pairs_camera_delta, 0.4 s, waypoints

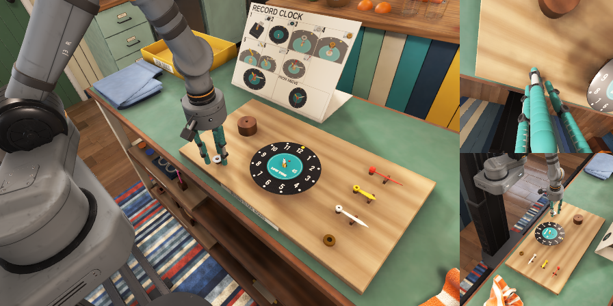R -37 10 774, 14 70 70, 94 -32 13, 41. Base. Camera 1452, -14 -70 -70

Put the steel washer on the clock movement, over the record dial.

position x=+0 y=+0 z=+0 rotation rx=+0.2 ry=+0.0 rz=+0.0 grip=-22 | base forward=+0 left=+0 turn_left=+0.0
